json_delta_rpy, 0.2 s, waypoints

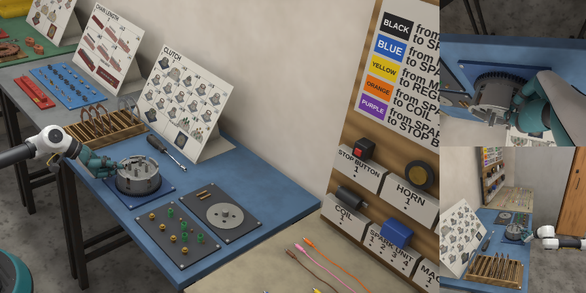R 463 -523 935, 73 -68 1, 12 11 -99, 0, tips 15 41 124, 17 52 125, 7 45 62, -10 43 56, -22 42 51. Base. Camera -190 -1542 1852, 61 56 -57, 71 -70 7

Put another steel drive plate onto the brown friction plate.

{"arm": {"position": {"x": 0.2, "y": 0.9, "z": -7.5}, "thumb": {"thumb_x": 2.9, "thumb_y": 13.9, "thumb_z": -5.0}, "index": {"index_x": 1.3, "index_y": -10.6, "index_z": -5.0}, "middle": {"middle_x": 0.0, "middle_y": 0.0, "middle_z": 0.7}, "ring": {"ring_x": -0.2, "ring_y": 0.3, "ring_z": -0.1}, "little": {"little_x": 0.4, "little_y": 0.0, "little_z": -0.1}}}
